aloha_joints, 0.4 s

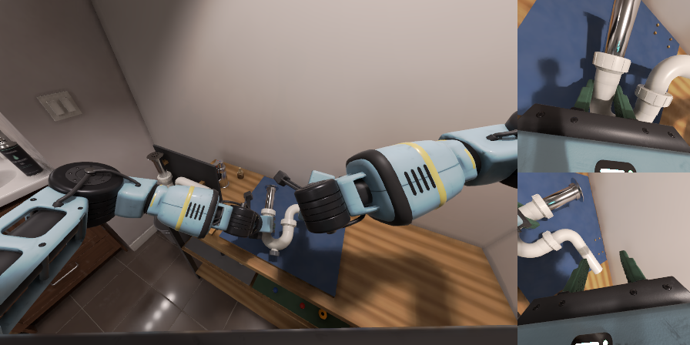R joints 114 31 -111 132 -132 98 37, 439 -157 1096, 73 -25 -63, 57 -29 77, 56. L joints 93 16 -117 100 39 -43 -78, 467 -37 897, 45 -40 -80, -28 -91 30, 35. Torso joints 512. Base. Camera 105 -2 1448, 77 -1 -64, -1 -100 0
[1.628, 0.274, -2.049, 1.739, 0.676, -0.742, -1.366, 0.32, 1.995, 0.536, -1.936, 2.309, -2.311, 1.711, 0.653, 0.51, 0.512, 0.000, 0.000, 0.000]

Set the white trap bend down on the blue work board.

[1.671, 0.068, -2.039, 1.529, 1.189, -0.983, -1.431, 0.22, 2.068, 0.701, -1.900, 2.198, -2.293, 1.575, 0.461, 0.51, 0.512, 0.000, 0.000, 0.000]
